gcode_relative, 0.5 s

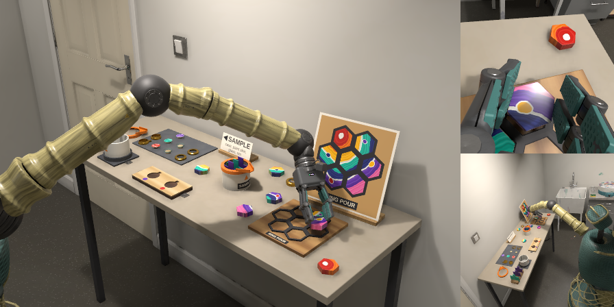R 650 -908 73, -49 -53 -69, -73 68 0, 49. Base. Camera -589 -1414 910, 75 49 -43, 54 -84 -2

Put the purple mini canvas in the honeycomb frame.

G91 G1 X1.4 Y2.1 Z-17.3 A0.0 B0.0 C0.0 S41.2
